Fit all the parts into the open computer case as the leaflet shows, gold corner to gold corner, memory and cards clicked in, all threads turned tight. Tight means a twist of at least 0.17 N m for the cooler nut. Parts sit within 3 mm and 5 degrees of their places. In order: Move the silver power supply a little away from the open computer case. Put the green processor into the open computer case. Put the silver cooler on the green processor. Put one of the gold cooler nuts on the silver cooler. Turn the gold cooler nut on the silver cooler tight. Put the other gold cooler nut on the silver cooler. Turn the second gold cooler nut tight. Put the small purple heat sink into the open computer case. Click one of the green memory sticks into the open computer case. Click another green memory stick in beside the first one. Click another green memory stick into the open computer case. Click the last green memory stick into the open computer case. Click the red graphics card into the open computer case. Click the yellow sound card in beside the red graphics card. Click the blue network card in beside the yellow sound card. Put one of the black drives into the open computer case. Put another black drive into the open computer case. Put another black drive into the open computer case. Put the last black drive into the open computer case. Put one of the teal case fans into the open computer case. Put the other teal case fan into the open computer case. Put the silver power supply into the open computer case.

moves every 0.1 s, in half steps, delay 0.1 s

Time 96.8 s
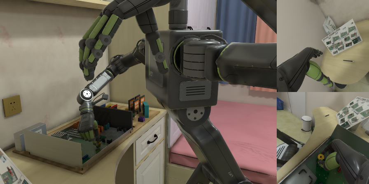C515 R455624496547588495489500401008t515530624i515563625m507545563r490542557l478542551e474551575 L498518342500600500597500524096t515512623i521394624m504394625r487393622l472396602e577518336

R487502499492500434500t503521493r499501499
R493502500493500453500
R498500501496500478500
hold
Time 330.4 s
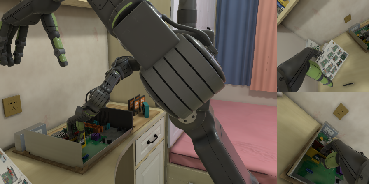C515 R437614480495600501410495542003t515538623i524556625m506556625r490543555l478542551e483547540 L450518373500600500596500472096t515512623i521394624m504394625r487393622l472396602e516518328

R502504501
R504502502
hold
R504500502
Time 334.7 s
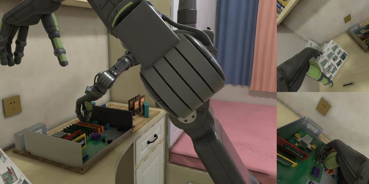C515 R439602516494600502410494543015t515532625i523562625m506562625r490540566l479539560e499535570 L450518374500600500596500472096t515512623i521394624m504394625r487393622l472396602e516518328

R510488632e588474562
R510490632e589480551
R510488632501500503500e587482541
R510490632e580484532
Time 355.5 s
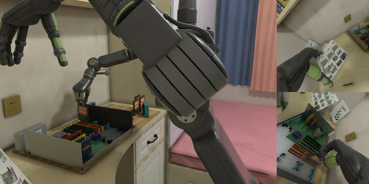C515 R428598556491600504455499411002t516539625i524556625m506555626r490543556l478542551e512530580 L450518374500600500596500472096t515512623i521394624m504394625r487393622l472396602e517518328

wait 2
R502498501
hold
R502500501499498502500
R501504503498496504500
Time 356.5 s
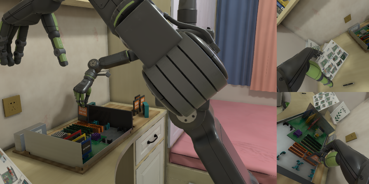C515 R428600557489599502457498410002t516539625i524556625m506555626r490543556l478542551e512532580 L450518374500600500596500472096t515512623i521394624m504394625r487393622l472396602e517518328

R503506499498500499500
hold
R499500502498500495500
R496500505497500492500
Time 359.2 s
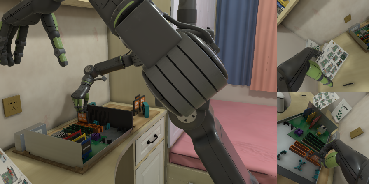C515 R426608558499600497457497410010t516535625i523560625m507560626r490543556l478542551e504538573 L450518374500600500596500472096t515512623i521394624m504394625r487393622l472396602e517518328

R504494502r500498506l500499504
R505472502r500499504l501498504
R512450512500506500500l501499506e522466523
R542454543500524500500m500500499r500500502e563460550
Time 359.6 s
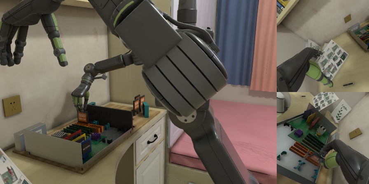C515 R426604558498600497456497410011t516534625i523560625m507560626r490541561l478540555e505536574 L450518374500600500596500472096t515512623i521394624m504394625r487393622l472396602e517518328

R572470574500542500500r500500502l500500503
R588482591500552500500r500500502
R590490593500554500500r500500502l500500501
R588496592501552498500r500500502
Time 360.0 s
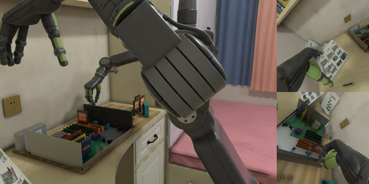C515 R442598574498600499430498429011t516534625i523560625m507560625r490540563l478539559e525529587 L451518374500600500596500472096t515512623i521394624m504394625r487393622l472396602e516518328

R586500592499552497500r500500502e600482521
R587504590498554499500e597482513
R587504590500554500500
R587504590501552498500
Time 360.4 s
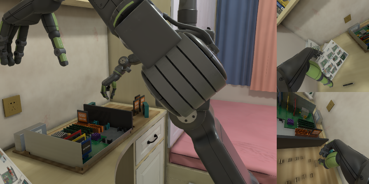C515 R461599594498600499407498463011t516534625i523560625m507560625r490540566l479539560e549525592 L450518374500600500596500472096t515512623i521394624m504394625r487393622l472396602e516518328

R586504592501552498500
R586504592501552498500
R587504590501554498500
R583502588498552499500
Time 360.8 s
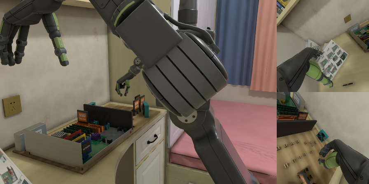C515 R480600615499600500400499503011t516534625i523560625m507560625r490540566l479539560e567524591 L451517374500600500596500472096t515512623i521394624m504394625r487393622l472396602e516518328

R578504584498548499500
R566504572501542498500
R552504554501534498500
R534506535501522498500
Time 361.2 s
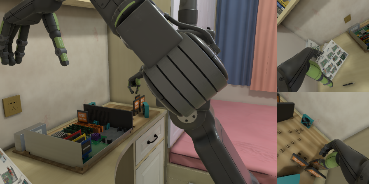C515 R496601632500600499407500537011t516534625i523560625m507560625r490540566l479539560e577523588 L451517374500600500596500472096t515512623i521394624m504394625r487393622l472396602e516518328

R519508522501512498500
R507506510
hold
R501498498
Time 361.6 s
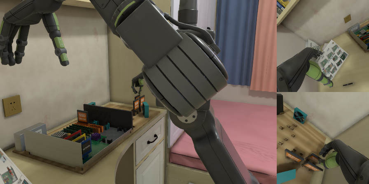C515 R500603636500600499410501545011t516534625i523560625m507560625r490540566l479539560e578523588 L451517374500600500596500472096t515512623i521394624m504394625r487393622l472396602e516518328

R501498498
Rt499498499i501502500m500502500
R497506497
R495516496
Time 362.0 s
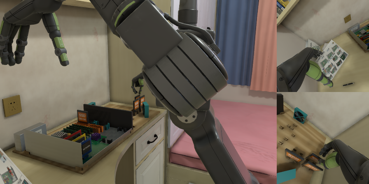C515 R500603636500600499410501544013t515533624i524560625m507561625r490540566l479539560e578523588 L451517374500600500596500472096t515512623i521394624m504394625r487393622l472396602e516518328

R497522497t500499500i500501500
R498522499
R500518500
R500510500
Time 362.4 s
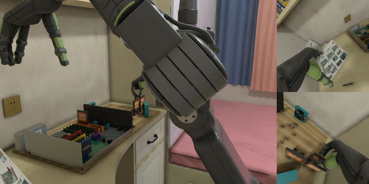C515 R500608636500600499410501544015t515532624i524562625m507562625r490540566l479539560e575524589 L451517374500600500596500472096t515512623i521394624m504394625r487393622l472396602e516518328

R499504497
hold
hold
hold
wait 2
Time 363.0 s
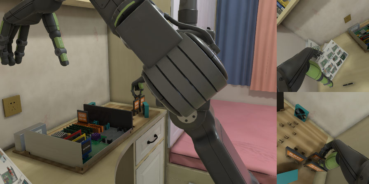C515 R500609636500600499410501544015t515532624i524562625m507562625r490540566l479539560e575524589 L451517374500600500596500472096t515512623i521394624m504394625r487393622l472396602e516518328

R498498499
R496498498
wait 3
R503498499t500505500i500495500m500496500
R504498502
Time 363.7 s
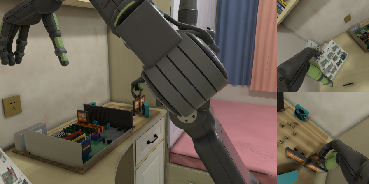C515 R499609635500600499410501544014t515532624i524561625m507561625r490540566l479539560e575524589 L451517374500600500596500472096t515512623i521394624m504394625r487393622l472396602e516518328

Rt500505500i500495500m500496500
Rt500504500i500495500m500495500
Rt500504500i500495500
Rt500499500i499500500m500495500
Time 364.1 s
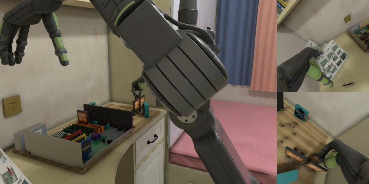C515 R500609636500600499410501544005t515536625i524556626m507556625r490540566l479539560e575524589 L451517374500600500596500472096t515512623i521394624m504394625r487393622l472396602e516518328

Rt501507497i499497498m499498498l500500499
R501498498t502516494i498494497m499496497r500500497l501500497
Rt503522491i498490496m499493495
R500492500t502520492r500500497l501501497
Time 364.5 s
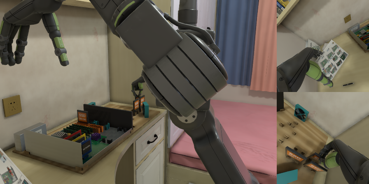C515 R500609636500600499410501544003t515538624i524555625m506556625r490540564l479539558e575524589 L451517374500600500596500472096t515512623i521394624m504394625r487393622l472396602e516518328

R500474500t502518493r500500497l501501497
R499456497
R491448487500494500500r500500497l500500498
R477448472500486500500r500500497l500500498
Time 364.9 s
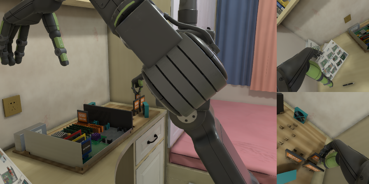C515 R499603635500600499410500544002t515538624i523555625m506555624r490540561l479540555e577523588 L451517374500600500596500472096t515512623i521394624m504394625r487393622l472396602e516518328

R453450444503472499500
R430454418503458499500r500501498l500501498
R416456405503450499500
R412456403503450499500
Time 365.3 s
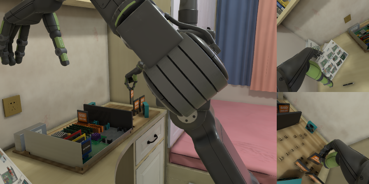C515 R485591619501600501401500515002t515538624i523555625m506555624r490541558l479541552e575523589 L451517374500600500596500472096t515512623i521394624m504394625r487393622l472396602e516518328

R415456402503450499500r499501499l500501499
R417456403504448502500
R417456403504448502500e431494511 Le499500502
R417456403502450501500r500501499e419488509 Le499500502
